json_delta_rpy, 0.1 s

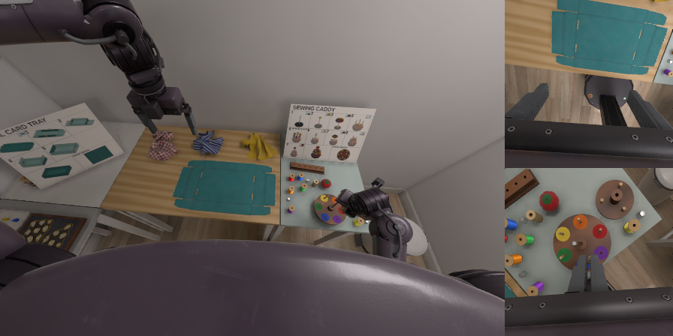R 356 -352 185, 28 -20 -94, -60 -80 -1, 4. L 462 250 463, 0 0 -100, 0 -100 0, 110. Base. Camera 122 4 821, 52 2 -85, 5 -100 0

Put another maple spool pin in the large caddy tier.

{"right": {"position": {"x": -4.7, "y": -6.4, "z": -12.3}, "rotation": {"roll": -0.4, "pitch": 0.0, "yaw": -1.3}, "grip": 0.00}, "left": {"position": {"x": 0.1, "y": 0.3, "z": -0.1}}}
